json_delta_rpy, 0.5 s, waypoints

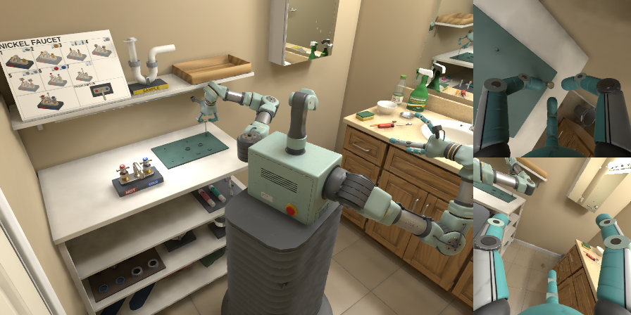R 398 -250 293, 29 95 -9, 95 -30 -4, 142, tips 0 -82 147, 71 41 147, -71 41 147. L 262 709 117, 18 49 -85, 51 70 51, 32, tips 0 25 133, 21 -12 133, -21 -12 133. Base. Camera -793 -466 861, 63 56 -54, 66 -75 -1

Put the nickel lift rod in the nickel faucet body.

{"right": {"position": {"x": -0.1, "y": 0.0, "z": 0.1}, "rotation": {"roll": 0.0, "pitch": -0.1, "yaw": 0.0}}, "left": {"position": {"x": 1.9, "y": 7.7, "z": -22.4}, "rotation": {"roll": 2.2, "pitch": 7.3, "yaw": -7.6}, "thumb": {"thumb_x": 0.0, "thumb_y": 0.2, "thumb_z": -0.1}, "index": {"index_x": 0.1, "index_y": -0.1, "index_z": -0.1}, "middle": {"middle_x": -0.1, "middle_y": -0.1, "middle_z": -0.1}}}
